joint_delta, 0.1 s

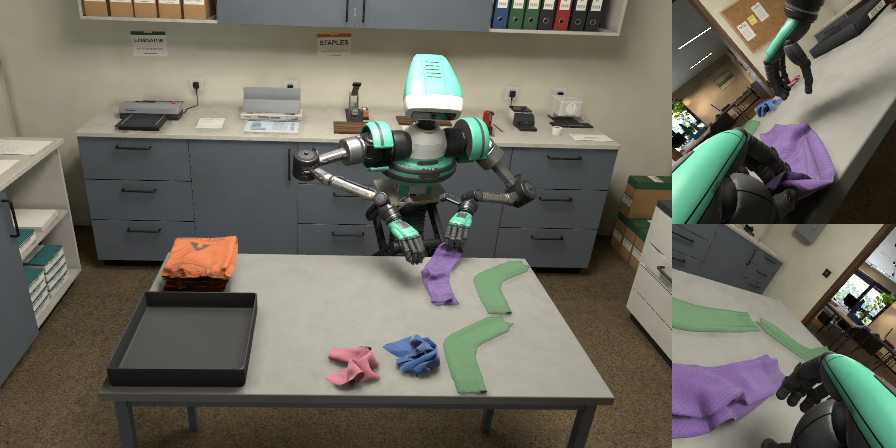R joints 83 78 -88 124 42 -35 51, 529 -216 79, 28 13 -95, 90 30 31, 42, tips 15 19 124, 21 75 126, 4 76 125, -13 76 121, -28 78 109. L joints 36 44 -57 134 15 -51 37, 417 -25 45, 31 -28 -91, -67 61 -42, 0, tips 16 -44 122, 21 -58 125, 4 -54 124, -13 -51 122, -27 -54 109. Torso joints 216. Base. Camera 2065 -936 1012, -86 25 -44, 26 96 3

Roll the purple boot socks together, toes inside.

R483516499505457536517499t500500500i500499500m500499500r500499500l500499500 L568460493477594404475500t503478489i499516494m501506497 B500500500
